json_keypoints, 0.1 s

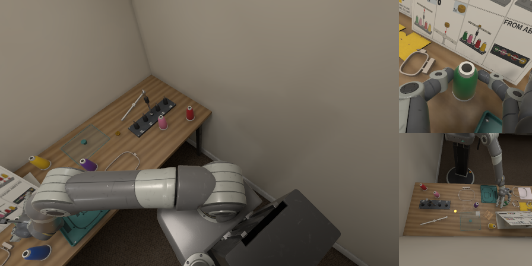R 543 726 87, 58 63 -52, 74 -67 1, 40, tips 0 -32 176, 30 118 163, 0 31 178, -30 120 161. Base. Head -36 58. Camera -4 117 981, 43 -31 -85, -59 -81 0
{"arm": {"points": [473.5, 650.1, 149.3, 521.1, 745.6, 86.8, 565.2, 705.6, 87.6], "thumb": [0.0, -32.0, 175.9], "index": [30.3, 117.5, 163.3], "middle": [0.0, 30.8, 178.1], "ring": [-30.3, 120.1, 160.8]}, "base": [0.0, 0.0, 0.000], "head": [-0.633, 1.015]}

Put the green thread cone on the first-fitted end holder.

{"arm": {"points": [472.9, 649.6, 154.9, 526.1, 740.0, 92.6, 559.1, 710.1, 93.2], "thumb": [0.0, -18.9, 172.1], "index": [30.3, 110.4, 168.4], "middle": [0.0, 8.1, 171.2], "ring": [-30.3, 112.4, 166.6]}}
